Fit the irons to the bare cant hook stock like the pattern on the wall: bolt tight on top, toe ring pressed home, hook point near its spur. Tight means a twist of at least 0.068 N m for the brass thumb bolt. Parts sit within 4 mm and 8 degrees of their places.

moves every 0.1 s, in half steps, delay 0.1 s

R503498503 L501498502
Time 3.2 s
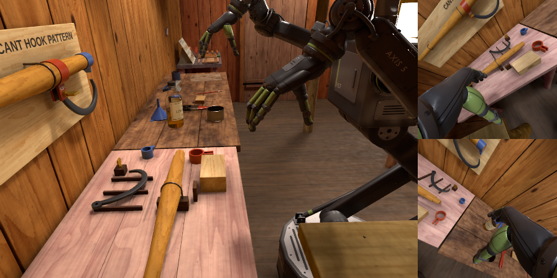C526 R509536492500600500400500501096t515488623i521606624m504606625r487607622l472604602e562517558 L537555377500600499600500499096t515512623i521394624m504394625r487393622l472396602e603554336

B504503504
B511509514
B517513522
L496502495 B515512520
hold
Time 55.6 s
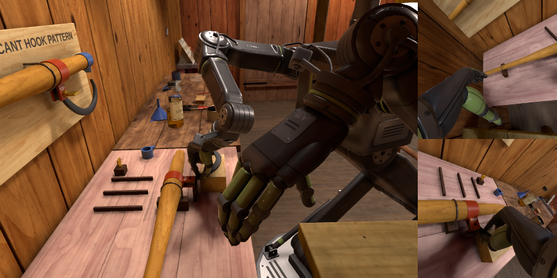C526 R492603404496600504426494567003t517534623i516559624m507545562r490543556l478542551e502527455 L520559314500600500595500532096t515512623i521394624m504394625r487393622l472396602e597559299

R503500503499498498500t498514495i503485495
hold
hold
hold
Rt498511497i501489496
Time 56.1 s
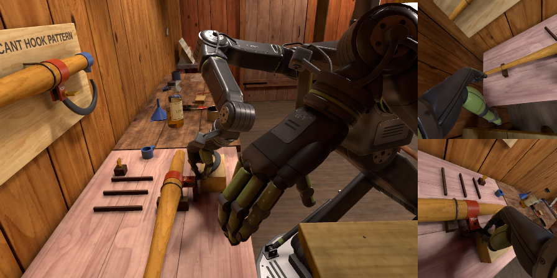C526 R492603404496600503425495566003t517534623i517559625m507545562r490543556l478542551e502527455 L520559314500600500595500532096t515512623i521394624m504394625r487393622l472396602e597559299

Rt499504499i500496499
Rt500499500i500501500
Rt500497500i500503500
Rt500496500i500504500
hold
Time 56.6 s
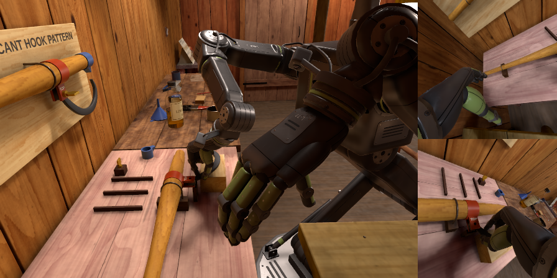C526 R492603404496600503425495566007t517531624i516561625m507545562r490543556l478542551e502527455 L520559314500600500595500532096t515512623i521394624m504394625r487393622l472396602e597559299

Ri500503500m500500501r500499501l500500501
Rt499498500i499503500m500499506r500498504l500498504
Rr500499503l500499503
Ri499502501m500500506r500498506l501498505
Rt499499501m500500504r500499504l501500503
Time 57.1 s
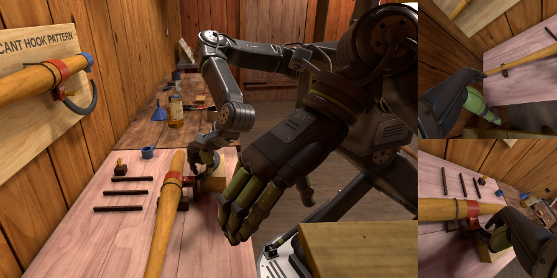C526 R492603404496600503425495566012t516528624i515566625m507544568r490541560l478540554e502527455 L520559314500600500595500532096t515512623i521394624m504394625r487393622l472396602e597559299

Ri500501500m499501504r500500504l500500503
Rm499500502r500501503l500500502
R501498502500502500500m500500502r500500502
R503498500500510500500m500500502r500499503l501500501
R504498499500518500500r500499501l501500501
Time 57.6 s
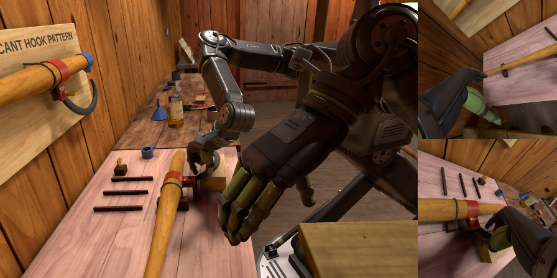C526 R492603404496600504428495569014t515527625i515567625m506544572r490541565l478540558e502527454 L520559314500600500595500532096t515512623i521394624m504394625r487393622l472396602e597559299

R503498500500514500500m500500502r500499501
hold
Rl500499501
Rt500506499i500495500
Rt500506500i501489501
hold
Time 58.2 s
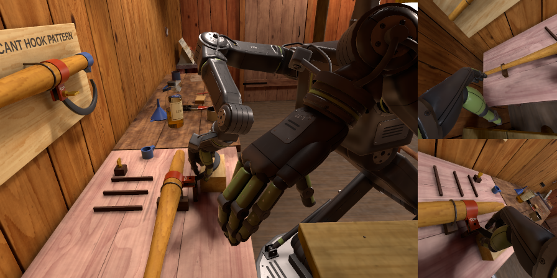C526 R493603404497600504432495573008t515531624i516563626m506544574r490540566l478539560e502528453 L520559314500600500595500532096t515512623i521394624m504394625r487393622l472396602e597559299

Rt500504500i500494500
Rt500505500i500499499
Rt500507498i501490497
Rt501513496i503484495m500500497r500500497l501501498
Rt501515494i503480493
Rt501514495i503482494m500500497r500500497l501501497
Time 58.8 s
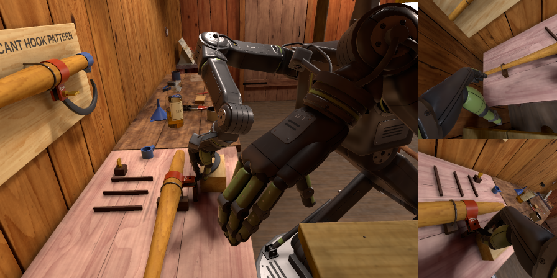C526 R493603404497600504432495573003t515533625i516558626m506544573r490540565l479539559e502528453 L520559314500600500595500532096t515512623i521394624m504394625r487393622l472396602e597559299

Rt501513496i502485495m500500497r500500497l501500497
Rm500500497r500500497
Rm500500497r500500497l500500498
Rt501512496i502486495m500500497r500500497l500500498
Ri502487496m500500497l500500498
R498498501500506500500t501511497i502488496m500500497r500501497l500501498
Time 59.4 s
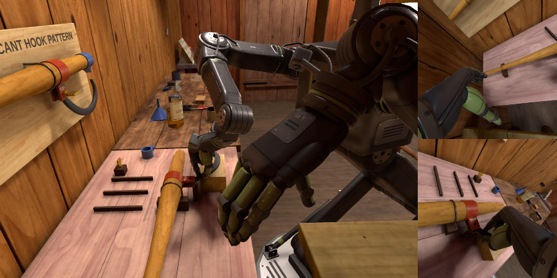C526 R493603404497600504432495573004t515532624i516558626m507544567r490540559l479540554e502528453 L520559314500600500595500532096t515512623i521394624m504394625r487393622l472396602e597559299

R497498503500510500500m500500497l500501498
R497498503m500500497
R498498501500502500500
Ri502489496m500501498r500502499l500501499
hold
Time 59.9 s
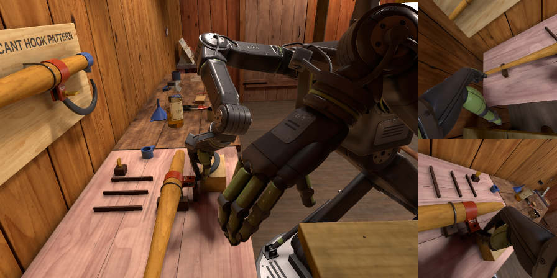C526 R492603404497600504435495576004t515531625i516557626m507544563r490540557l478541552e502528452 L520559314500600500595500532096t515512623i521394624m504394625r487393622l472396602e597559299

hold
R501498504500506500500t502514496r499501499
R500498506500510500500t502515495i502487495
R498498504t502516495
hold
Rt502517495i502485495
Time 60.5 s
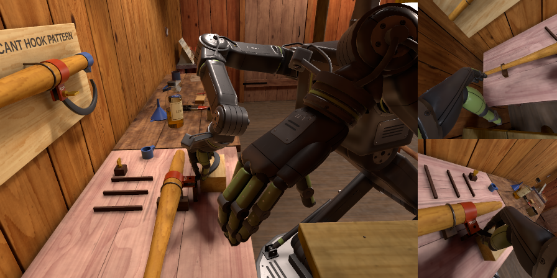C526 R491603404497600505439495579004t515532624i516557626m507545562r490543556l478542551e502529452 L520559314500600500595500532096t515512623i521394624m504394625r487393622l472396602e597559299

Ri503484494
Rt503518494
Rt502516495i503484494
Rt502515495i502485494
Ri502486495
R501498502498502501500t502514495
R503498500498504501500
R503498500500504500500t502515495
R503498500500504500500t502517495i502484494
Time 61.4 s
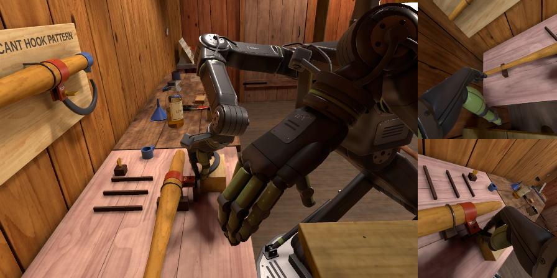C526 R492603404497600504440495580004t515532624i517558626m507545562r490543556l478542551e502529452 L520559314500600500595500532096t515512623i521394624m504394625r487393622l472396602e597559299

Rt502518494i502482493
Rt503519494
Rt503518494
Ri503483494
Rt504517495
hold
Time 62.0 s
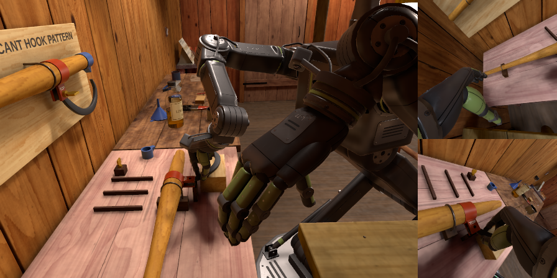C526 R492603404497600504441495581004t514533624i516558626m507545562r490543556l478542551e502529451 L520559314500600500595500532096t515512623i521394624m504394625r487393622l472396602e597559299

Rt504516495i503484494
Rt503515495i502486495
R501498504500502500500t503513496i502487496
R501498504500504500500i501488496
R501498504500504500500t502513496i502488496
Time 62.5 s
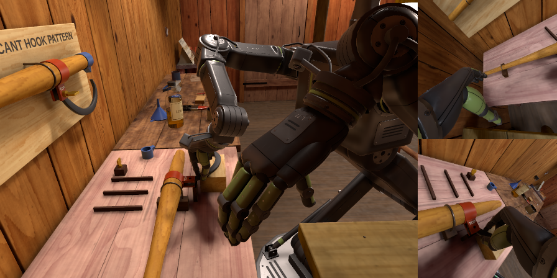C526 R492603404497600505442495582004t515532624i516557626m507545562r490543556l478542551e502529452 L520559314500600500595500532096t515512623i521394624m504394625r487393622l472396602e597559299

Rt502512496i502489496
Rt503511497i502490497
Rt503511497
Rt503514496i502488496
hold
Rt502513496
hold
Rt502509497i501491497
Rt500503499i500497499
Rt500499500i500501500
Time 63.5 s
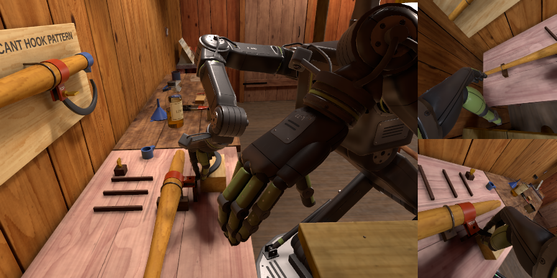C526 R492603404497600505443494582006t515531624i516558626m507545562r490543556l478542551e502529452 L520559314500600500595500532096t515512623i521394624m504394625r487393622l472396602e597559299

Rt500497500i500503500
Rt501495500i500505500
Rt500492500i499511499m500499505r500500503l501498502
Rt500496500i499508499m500499504r500499504l500499503
Rt499500500i499505499m500499508r500498507l501498506
Rt500502500i499500500m500500506r500499504
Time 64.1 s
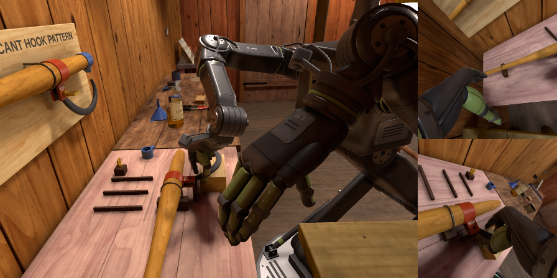C526 R492603404497600505443494582016t515525624i515568625m507544567r490541560l478540554e502529451 L520559314500600500595500532096t515512623i521394624m504394625r487393622l472396602e597559299

Rm500500503r500500504l500500502
Rm500500502r500500502l500500502
Rm499500502r500500502
Rr500500502
R501498502500498500500m500500502r500500502l501500501
R503498500500490500500m500500502l501500501
R506498498500484500500r500499501
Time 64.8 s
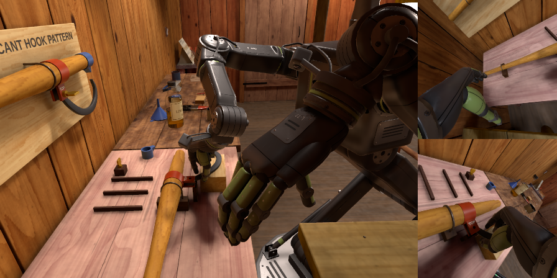C526 R492603404497600505442494581014t515526624i515568626m506544573r490541565l478539559e502529452 L520559314500600500595500532096t515512623i521394624m504394625r487393622l472396602e597559299

R504498499500488500500l500500501
hold
hold
Rt500506500i501494500
Rt500511500
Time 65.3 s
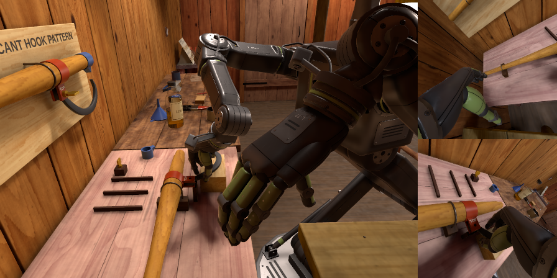C526 R492603403497600505436494577013t515527624i515567626m506544574r490540566l478539560e502529452 L520559314500600500595500532096t515512623i521394624m504394625r487393622l472396602e597559299

Rt500508500i501494500
Ri500494500
Rt500502499i500496499
Rt501509497i501489497m500500498r500500498l501500498
Rt502516494i503484493m500500497r500500497
Rt502518493i503482493l501500497
Rt501519493i503482493m500500497r500500497
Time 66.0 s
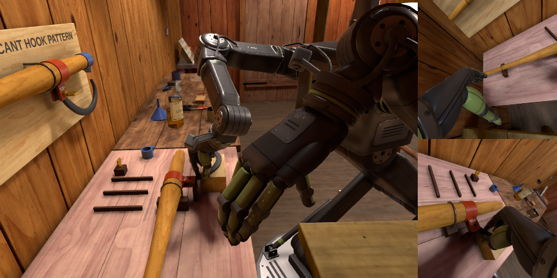C526 R492603403497600505436494577002t516535624i516560625m506544571r490540563l479539557e502529452 L520559314500600500595500532096t515512623i521394624m504394625r487393622l472396602e597559299

Rm500500497r500500497l501500498
Rm500500497l501500498
Rm500500497r500500497l500500498
hold
Rm500500497r500501497l500500498
R500498503500498500500
R500498503500496500500m500500497r500501498l500501498
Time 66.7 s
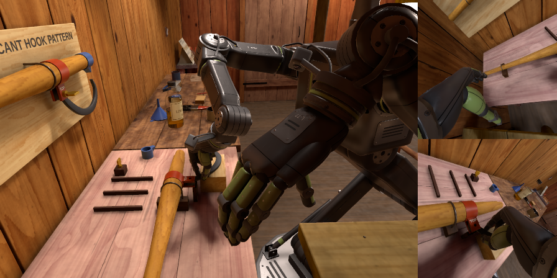C526 R492603403497600505436494577002t515535624i516560625m506544566r490540558l479540553e502529452 L520559314500600500595500532096t515512623i521394624m504394625r487393622l472396602e597559299

hold
Rm500501497r500501498
hold
Rr500501499l500501499
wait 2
Rt501509497i502491497
